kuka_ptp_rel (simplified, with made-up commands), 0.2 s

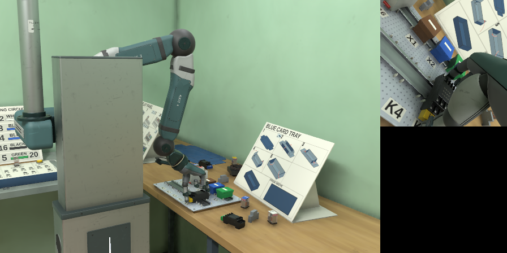R joints 105 65 130 -57 -16, -39 -384 34, -19 -6 -98, -4 -100 7, 52, tips 14 1 125, 15 93 125, 6 45 62. Torso joints 791. Base. Camera -1182 362 556, 84 -52 -19, -52 -85 2

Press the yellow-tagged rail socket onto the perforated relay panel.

PTP_REL {A1 0.05, A2 -1.58, A3 1.15, A4 0.43, A5 -0.03}
GRIP(37.1)
SET_thumb({thumb_x -0.2, thumb_y -4.8, thumb_z 0.8})
SET_index({index_x -0.1, index_y 4.7, index_z 1.7})
